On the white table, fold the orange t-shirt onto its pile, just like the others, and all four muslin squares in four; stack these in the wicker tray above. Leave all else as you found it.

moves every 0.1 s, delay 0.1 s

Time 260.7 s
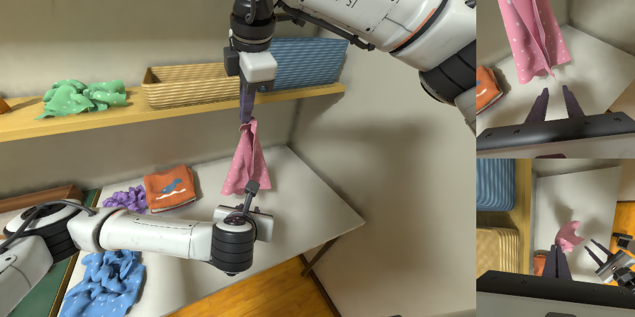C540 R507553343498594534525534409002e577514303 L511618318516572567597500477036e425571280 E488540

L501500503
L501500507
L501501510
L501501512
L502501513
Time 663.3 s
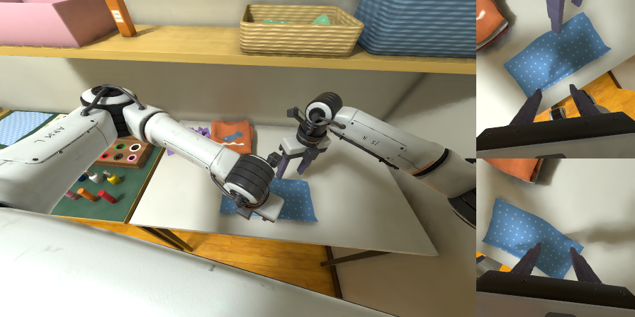C552 R547626323496600498597504523073e601562268 L514625290509598517587500451073e441553315 E514552

R479503506497513498500 L516503502498485500500
R478504505497513498511 L516503502499485501511
R477505504497513499500 L516504501499486500500
R477505504497513499500 L516504501499486500500
R481504502497510499500 L513503502499489500500
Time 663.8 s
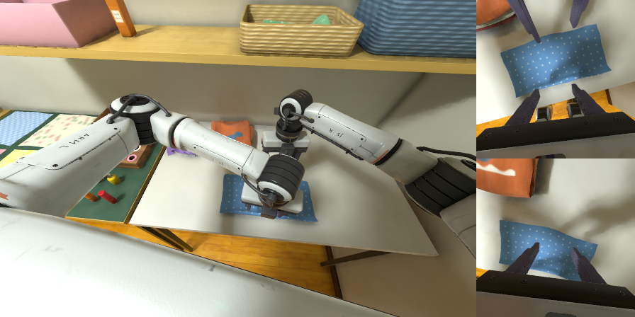C552 R536628326498600493600502500084e588563275 L522627291504599516597500476084e452557313 E514552

R487503501499507499500 L509502501499492500500
R494502501 L505501500
R498500500500501500500
hold
hold
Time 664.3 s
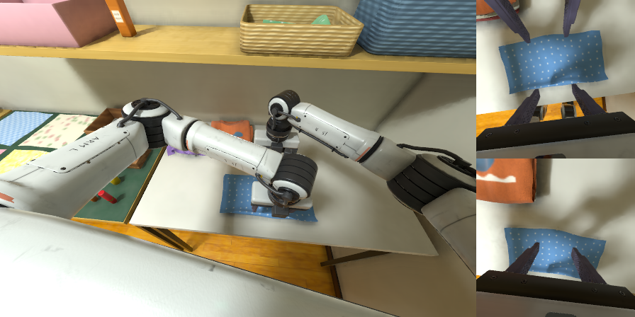C552 R530629326499599490599500488084e582563277 L527628291502599515599500488084e457559312 E514552

R500509500 L500509502
R499518500 L501518504
R499524499500501500500 L501523505500501500500
R499525499 L501525504
R499522498 L501523503
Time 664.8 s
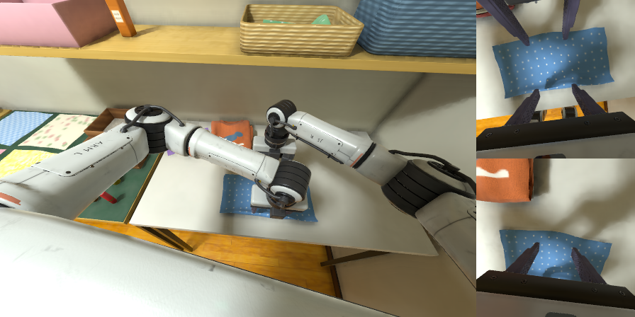C552 R530637326499599490599500487084e581566277 L527636293502599515599500487084e456562311 E514552

R499516498 L501518502501501500500
R500511500 L501514501
R500510500 L500511501
R500509500 L500509500
R500507500 L500508500
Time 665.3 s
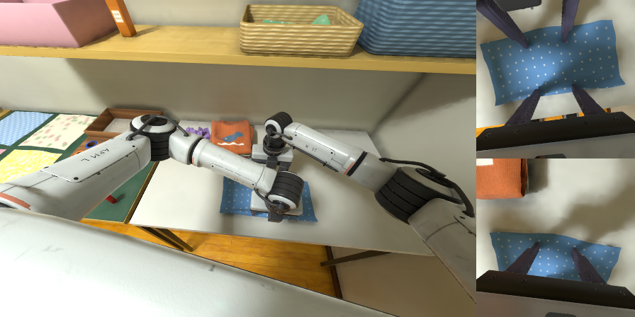C552 R530645326499599490599500487084e579570276 L527645294502599516599500487084e457566309 E514552

R500505500 L500505500
R500504500 L500503500
hold
hold
R500504500500500500493 L499503500499500500494
hold
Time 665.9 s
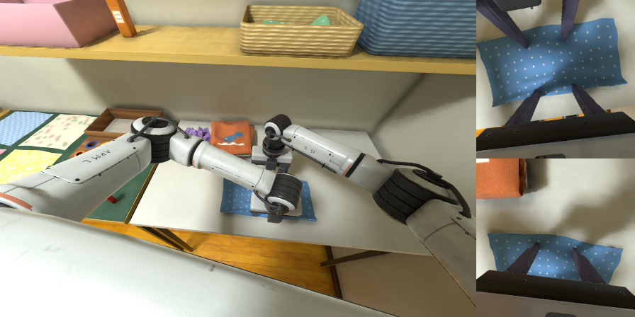C552 R530647326499600490599500487084e579571276 L528646294502599516599500487084e457567309 E514552

R500503500499500500492 L500503500500500500492
hold
hold
R501504499500500500494 L499503500500500500494
hold
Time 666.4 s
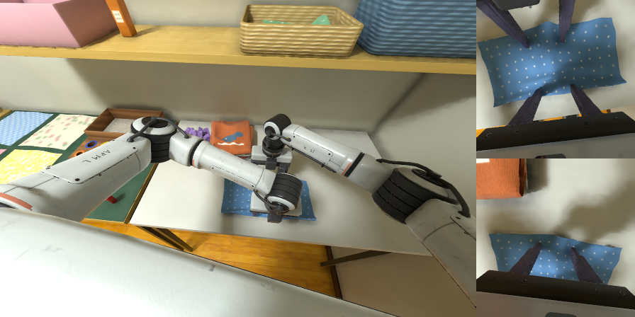C552 R530646326499599490599500487076e578570276 L528646294502599515599500487076e457567309 E514552

hold
R501504499499501500493 L499503501500500500493
hold
R500504500
R500504500500500500490 L499503500499500500490
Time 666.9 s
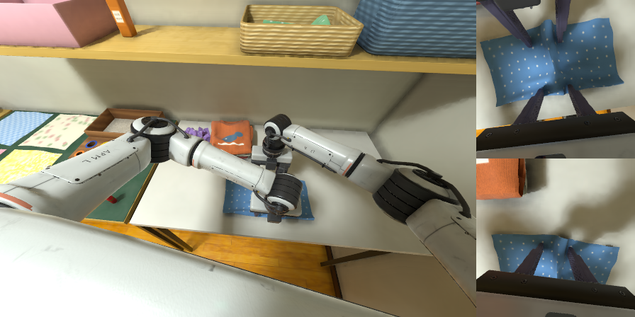C552 R530646326499600490599500487063e579571276 L528646294502599516599500486063e457567309 E514552

R501504500500500500490 L499503500499500500490
R501504499499500500503 L500503500500500500503
hold
hold
R501504500500500500490 L499503500500500500490
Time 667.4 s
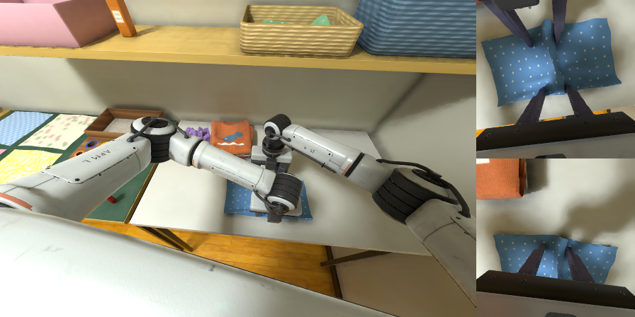C552 R529646326499600490599500487056e578571276 L528646294502599515599500486056e457567309 E514552

R501504500500500500490 L499503500500500500490
R501504500499500500490 L499503501500500500490
hold
L499503500499500500503
hold
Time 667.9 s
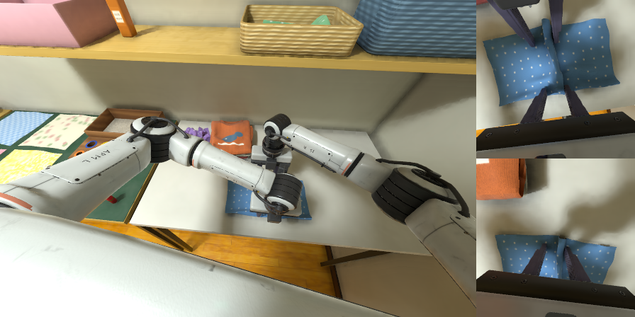C552 R530646326499599490599500487047e578570276 L528646294502599516599500486046e457567309 E514552

hold
R501504500500500500494 L500503500500500500494
hold
hold
L499503500500500500490
L499503500500500500490
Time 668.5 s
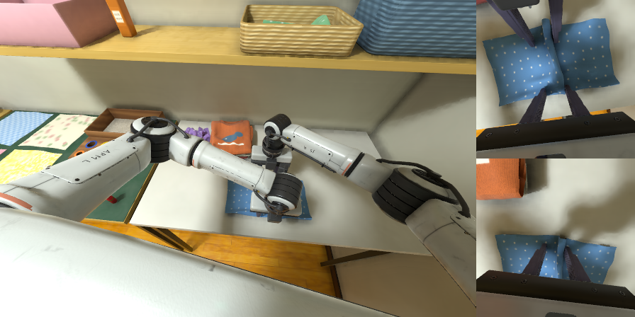C552 R530646326499600490599500487047e578570276 L528646294502599515599500486049e457567309 E514552

hold
R501504500500500500492 L499503500500500500494
hold
hold
hold
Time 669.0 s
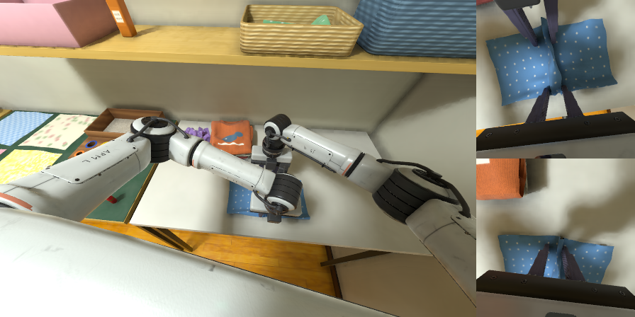C552 R530646326499600491599500487033e579571276 L528646294502599516599500486034e457567309 E514552

R501504500499500500493 L499503500499500500492
hold
hold
L500503500
R500504500500500500492 L500503500500500500493
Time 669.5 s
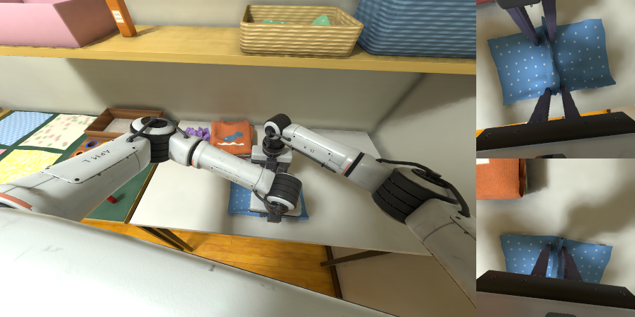C552 R530646326499599490599500487027e578570276 L527646294502599515599500486026e456567309 E514552

hold
hold
hold
R501504500500500501493 L500503500499500500493
hold
hold
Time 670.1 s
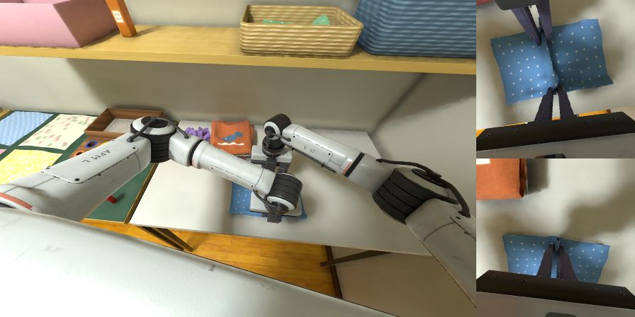C552 R530646326499600491599500487013e579571276 L528646294502599515599500486014e457567309 E514552

R501504500499500500495 L499503500500500500495
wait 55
R501504500
hold
hold
R501500500 L499499500
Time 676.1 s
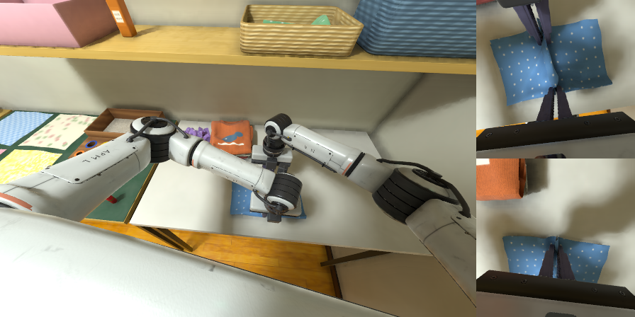C552 R530646327498599490599501487009e578570276 L528646294503599516599500486009e456567309 E514552

R501496500 L499495500
R501490500 L500489500500499500500
R500484500500499500495 L500483500501499500500
R501480499 L499480499501499500495
R501479499 L499480499
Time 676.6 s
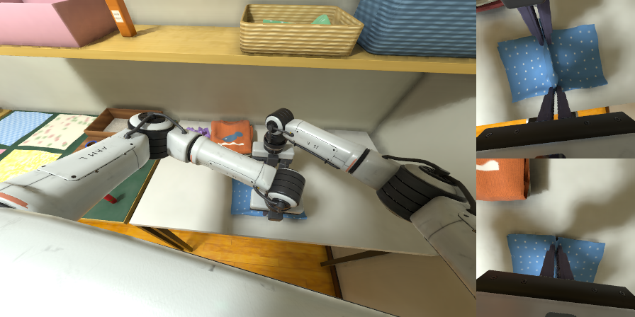C552 R530641326498599490599500488007e580569276 L527641294502599516599500487008e456565310 E514552

R501478499 L499479499
R501477499500501500500 L499476498501501500500
R502473498500503499500 L499472498501503500500e500482505
R502469497500505500500 L498469497500505500500
R504468496500506500500 L497468497501506500500
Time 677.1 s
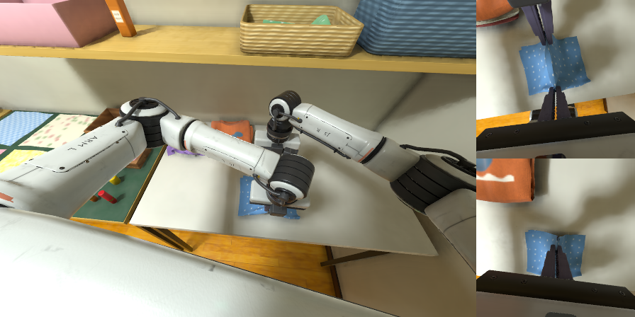C552 R530627325498600490599500485004e583563277 L526627293503598517599499485005e456558312 E514552

R505469495499507500500 L496469497501507501500
R505473496499508500500 L496473498501508501500
R506479497500509500500 L496479499500508501500
R506483498500510501500e512487498 L496484501500510501500
R507486499501512502500 L496487503501512502500
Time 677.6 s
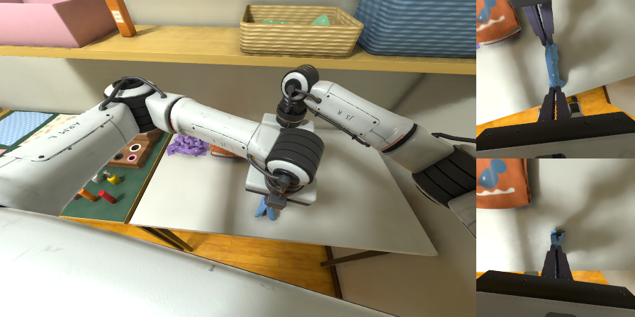C552 R533613323497600491596501472004e588557277 L525613292505598518596500472005e454549314 E514552

R508488499501513502500 L495488504501513502500
R509490498500513502500 L495489505501513502500
R509491499500513502500 L495491506501513502500
R509493499501513502500 L495492507501513502500
R510495499501513501500 L496494508501513502500
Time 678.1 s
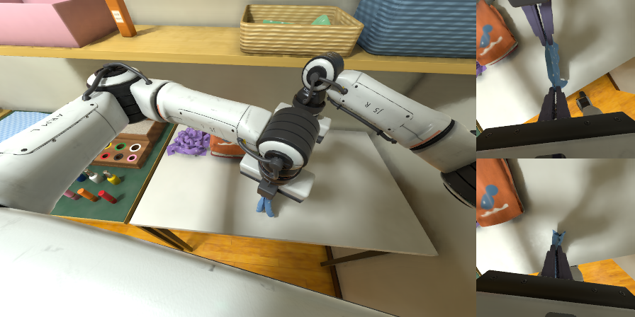C552 R538606322491599494585505448004e595554274 L522606295506598519585504448005e450544315 E514552

R509496499500513501500 L497496507501513502500
R509497500501513502500 L498498508501513502500
R509499500502513502500 L499499509502513502500
R508500501503513502500 L499499510503513502500
R508500503503512502500 L500499512504513502500
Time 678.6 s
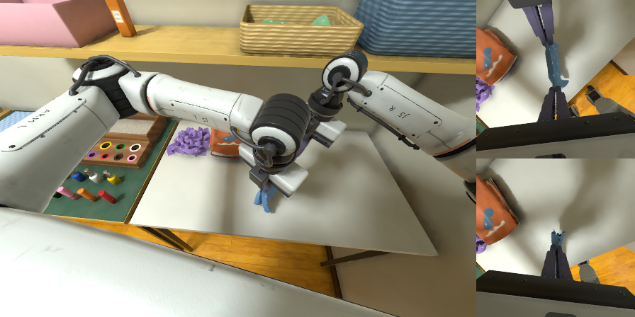C552 R543605322487599500569509428004e602555270 L520604299507598520569509428005e447542316 E514552

R508499503503512502500 L500499514503512501500
R508499504503513502500 L500500515503512502500
R509500504503513502500 L500500516503513502500
R509500505504512503500 L501500517504513502500
R508500505504512503500 L501500518504512502500
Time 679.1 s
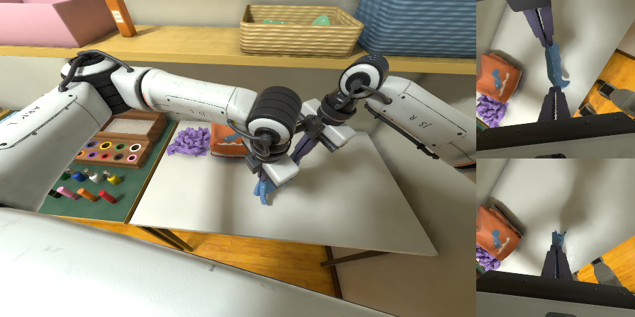C552 R548604324484598510549517415004e608556265 L521604307509597524549516414005e443540316 E514552

R508500505503513502500 L502499519503512502500
R508500506503513502500 L502499519503513502500
R508500507503512502500 L502500520504513501500
R508500508504512501500 L503500521505512501500
R508500509506512501500 L503500522506512501500
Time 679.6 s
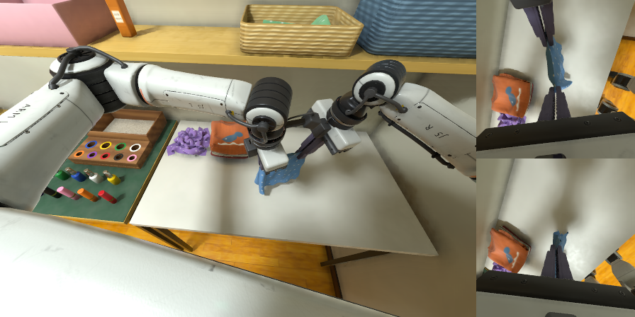C552 R552604327483597519529523407004e612558260 L522604317512595527529523407005e440539316 E514552

R509500510507512501500e504507493 L505501523506512501500
R509500512506512501500e502507495 L506501525506511500500
R509502514506512500500e501506496 L507502527506511500500
R509502516507511500500 L508502528507512500500
R509502517507511500500 L509502529507512500500
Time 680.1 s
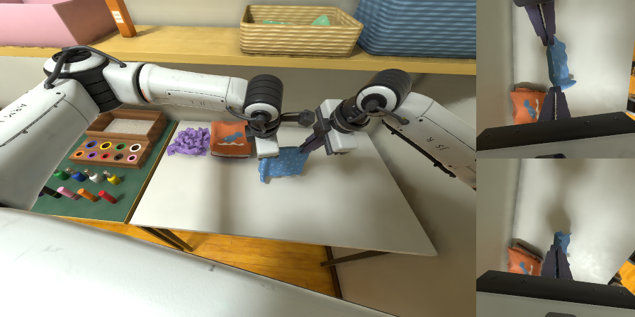C552 R557605334489593535505536407004e614561257 L525605332518592535505535406005e438539316 E514552

R509502517506511501500 L509502528506511500500
R507502514505509501500 L507502523505509500500
R505501509504506500500 L505501516504506500500
R502501504502503500500 L503500509
R500500501501501500500 L501500502501501500500
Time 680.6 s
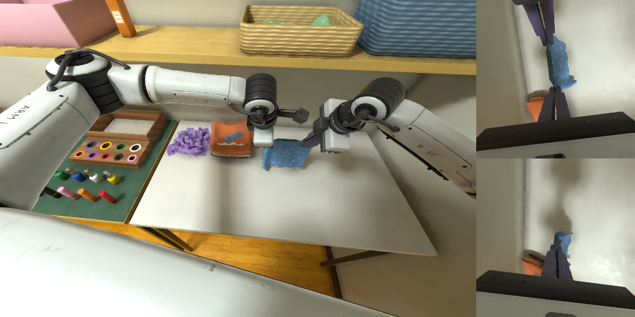C552 R561606341494589545490544411004e613563256 L529606344524588540490543410005e438540316 E514552

hold
hold
hold
hold
hold
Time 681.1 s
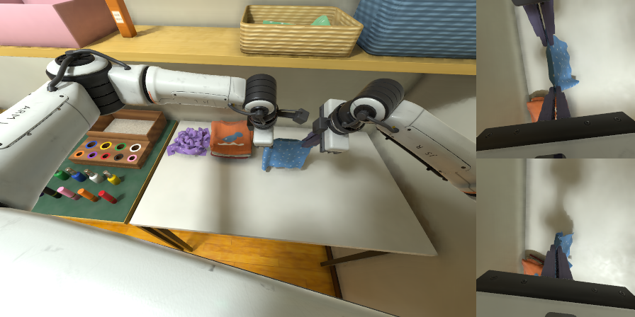C552 R561606341494589545490544411004e613564256 L529606344524588540489544411005e438540316 E514552

hold
hold
hold
hold
hold
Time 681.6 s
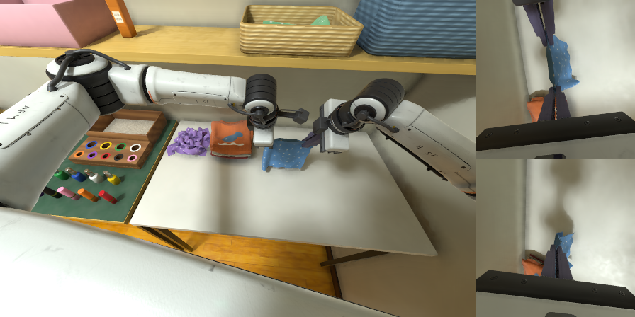C552 R561606341494589545490544411004e613564256 L529606344524588540490544411005e438540316 E514552

hold
hold
hold
hold
hold
hold
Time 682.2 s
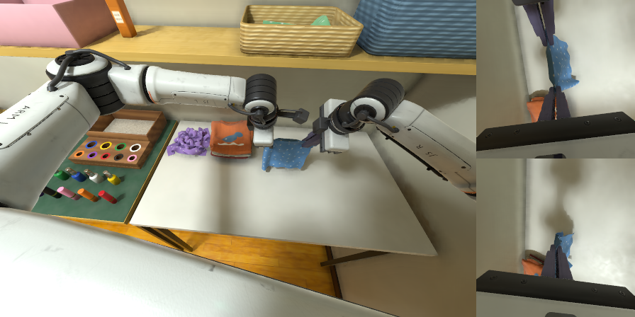C552 R561606341494589545490544411004e613564256 L529606344524588540490544411005e438540316 E514552

hold
hold
hold
hold
hold
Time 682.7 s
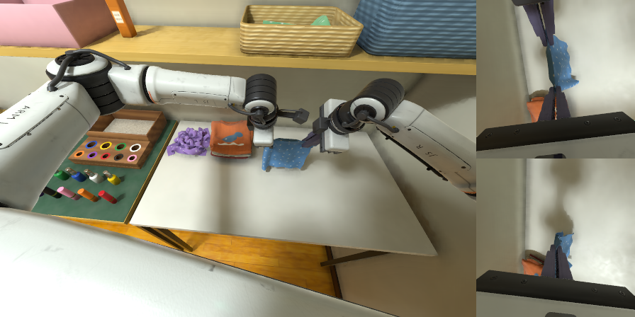C552 R561606341494589545490544411004e613564256 L529606344524588540490544411005e438540316 E514552

hold
R500507501 L500506501
R500514502 L501513501
R500515501 L501516500
R500513497 L499514498
R499510489 L498509489
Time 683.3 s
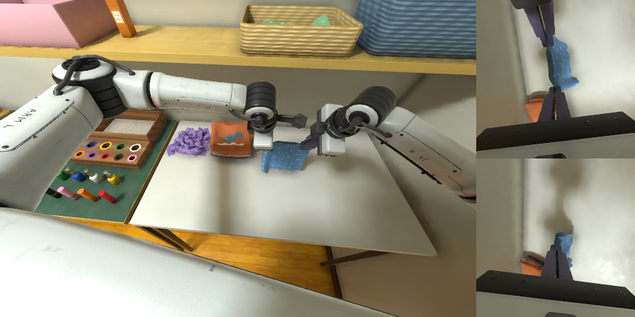C552 R561610342494589545490544411004e613566256 L530609345524588540490544411005e439542316 E514552

R498506481 L498505481
R497504475 L497504475
R497504473 L496504473e500499500
R497506475 L496506475
R497508478 L497508478
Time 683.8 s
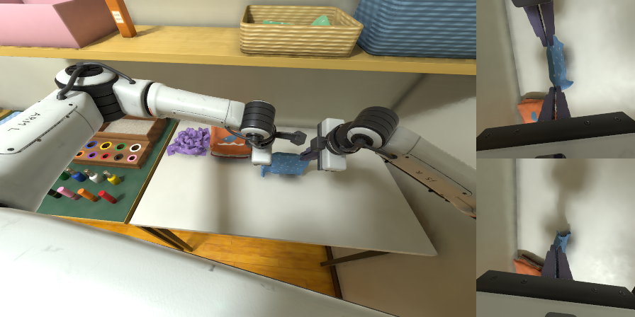C552 R560614331495589546490545411004e617568249 L528614334524588541490544411005e438544316 E514552

R497511480 L498511480
R498514481e505502490 L498514481
R498515482 L498515483
R498515484 L498515484
R498517485499500500500 L498516485
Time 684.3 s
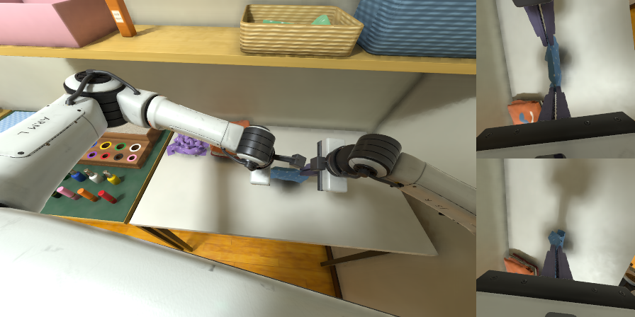C552 R558620320494589545490545411004e620570243 L527620323524588540490544411005e439547315 E514552

R498518486 L498518485
R498518487 L498519486
R498519487 L498519487
R499519487 L498518487
R499519487 L498519487499500500500
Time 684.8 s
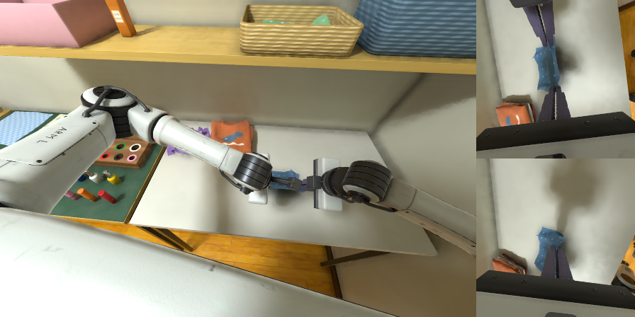C552 R557629313494589545490544411004e621574237 L525629316524588540490544411005e440554314 E514552

R498519487499500500500 L499519487
R498518488 L499518487499500501500
R499514490 L499514490
R500510493 L499510493499501500500e502503499
R500505497
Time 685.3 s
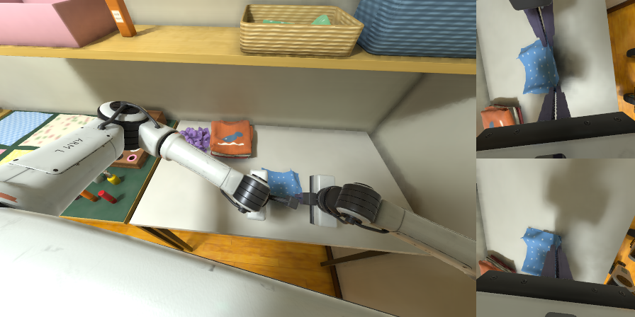C552 R556639306494590544490543410004e621578232 L525639309523589539490542410005e443561313 E514552

L500501499
R500500500499500500500
hold
R500500500
hold
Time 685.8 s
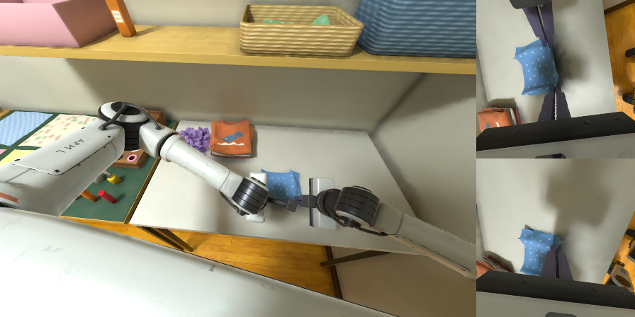C552 R556641305494590543490542410004e621578232 L524641308524589538489542410005e443561313 E514552

R500499500 L500499501
R500494504e501495504 L500494504
R501488509e501493508 L500488509
R501481513e500492512 L501481513499500500500
R501475515499501500500 L501475515
R500470515 L501470515
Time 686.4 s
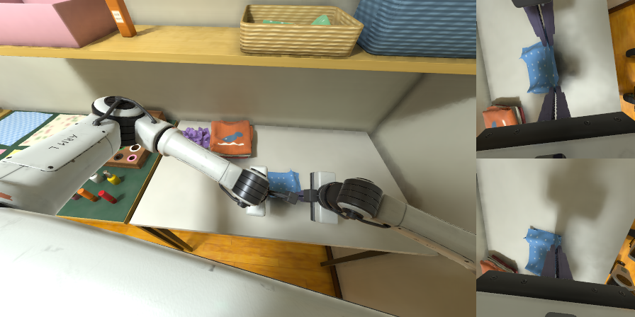C552 R556638307494590543490542410004e621576235 L525637310524589538489542410005e441557314 E514552

R500468514499500500500 L500468514
R501465513 L500466513
R500463513501500500500 L500463513
R500460512 L500459513501500500500
R500457511501500500500e499481515 L500457512502500500500
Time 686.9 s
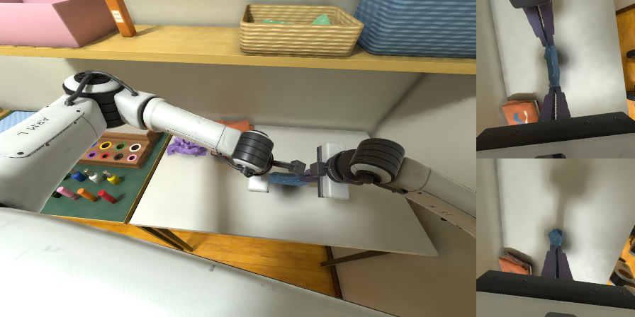C552 R556617316494590542490542410004e620570243 L525617319524589538489541409005e438546315 E514552

R499456510502500500500e499479515 L500456510
R499455509 L499455509502500500500
R500455508504500500500 L499455509504500500500
R500455507506500499500 L499455508506500500500
R499454506507501499500 L500455506507499500500e501473497
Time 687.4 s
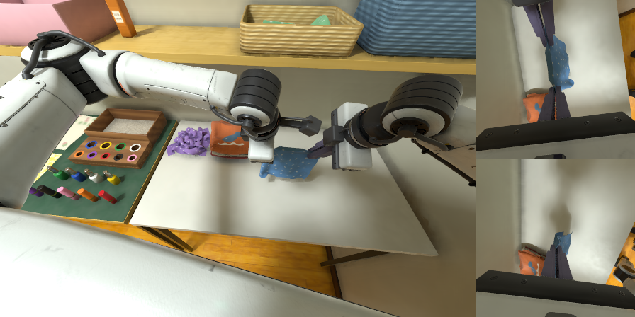C552 R556595321494589545490544411004e619559251 L525595324525588541489544411005e435533315 E514552

R499453506508501499500 L499454506508500499500e500472495
R499454505508500499500 L499453505508500499500
R499453505507500499500 L499453505507500499500
R500453505507500499500 L499453505507500500500
R500453505508500500500 L499453506508500500500
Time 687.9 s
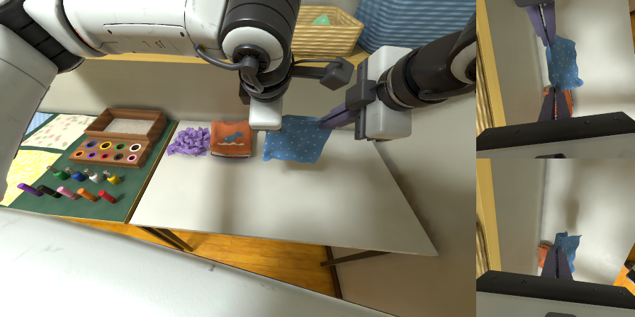C552 R556567324496581558491558419004e617549257 L524566328526581553490557418005e435519313 E514552

R499453505508500500500 L500453506508500499500
R499453506508500499500 L500452506508500499500
R499451507509500499500e496470503 L499451506509500499500
R499448506509500499500e499464498 L499449506509500499500
R500446505509500499500e497466498 L500446506509500499500
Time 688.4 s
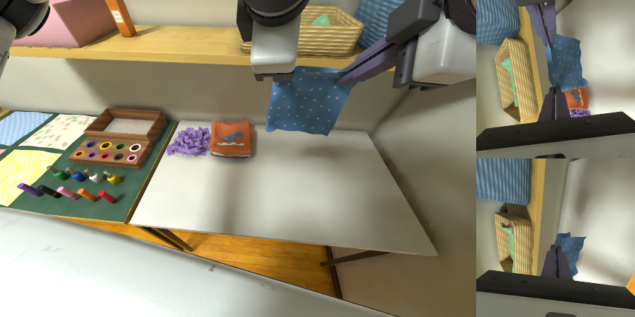C552 R555543327497573568492568427004e615535260 L524543330527572563491567427005e435506308 E514552

R500445506509500499500e494471500 L499445506509500499500
R499446506509500499500 L499446507509500499500
R499448507509500499500 L499448507509500499500
R500452508510500499500 L500452508509500499500
R500457508510500499500 L500458509509500499500
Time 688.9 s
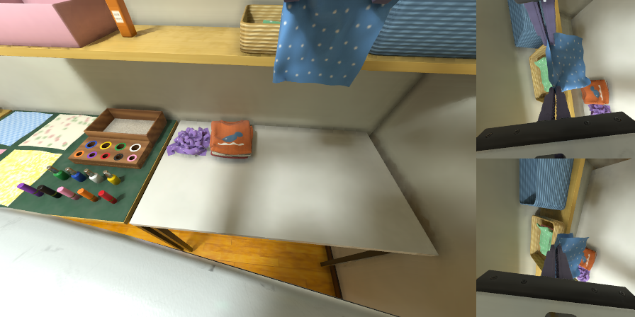C552 R555510330499560580493580440004e611519261 L524510334529559575493580440005e436495302 E514552

R499465510510500499500 L499466511510500499500
R498472514511500499500 L499471514511500499500
R499477523512500499500 L498476523512500499500
R499479530513500499500 L499479531513500498500
R499483536514500499500 L499484536514500498500
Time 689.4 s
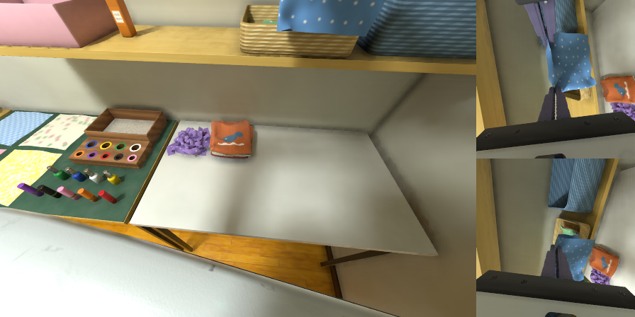C552 R555492338500543590495590457004e608513262 L523491342529544585494590456005e435491299 E514552

R499487539514500499500 L499488539513500498500
R501492540510500499500 L500493540510500499500
R501497539507500499500 L501497539506500499500
R501500540505500500500 L502499540504500499500
R502500541503500500500 L502500541503500500500
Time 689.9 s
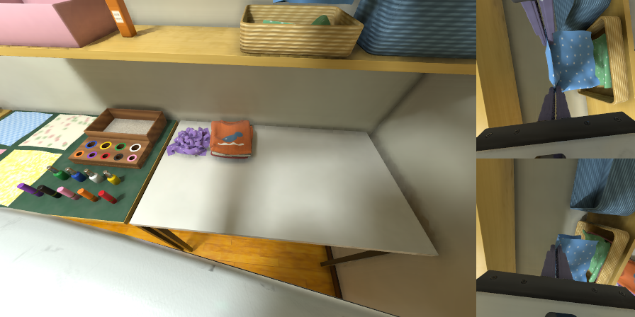C552 R555485359501525597497597475004e604518266 L523486363530526592497597474005e433496302 E514552

R502501540503500500500 L502501540503500500500
R502502538e486499509 L502502537503501499500
R502503534 L503504534501501499500
R502505530500500500500 L502506530499500500500
R502510528498500501500 L502509527498500500500
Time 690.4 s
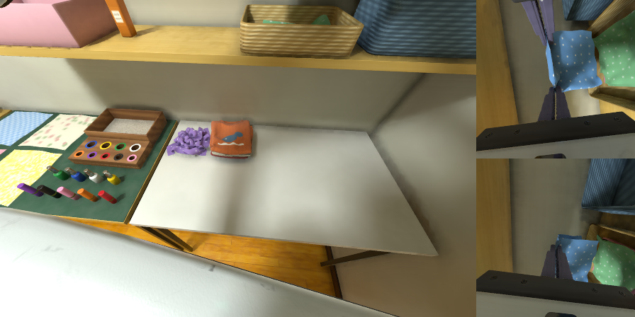C552 R556486380501522598498598479004e596518272 L525486385530522593497597478005e437501306 E514552

R501513524498500501500 L502513524498500500500
R501511518498500500500 L501512518498500500500
R501508511 L501508511
R501503504 L501504504
R500501501
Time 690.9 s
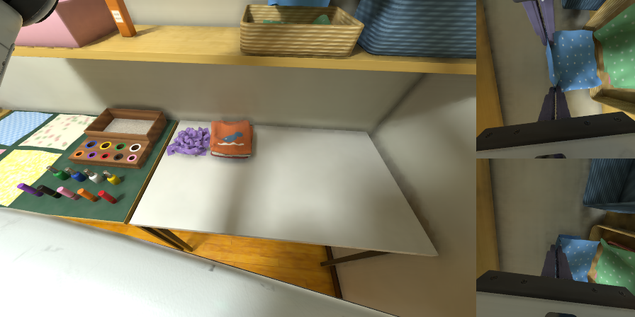C552 R557492392501525597497597475004e590519275 L526492396530526592497597474005e442505307 E514552

hold
hold
hold
hold
hold
